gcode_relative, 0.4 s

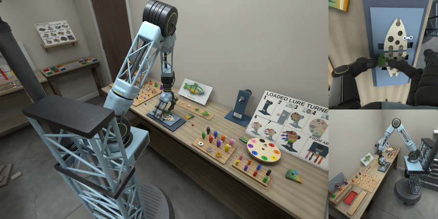R 560 -58 39, -11 0 -99, -90 42 10, 25, tips 0 -26 158, 30 111 167, 0 22 160, -30 112 167. Base. Camera -332 -458 773, 73 35 -59, 40 -92 -4

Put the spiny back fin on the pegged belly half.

G91 G1 X0.5 Y3.2 Z-5.6 A0.0 B0.2 C-0.2 S22.1
M100 (index) 0.0 4.5 -2.7
M100 (middle) 0.0 1.0 0.3
M100 (ring) 0.0 4.2 -3.5
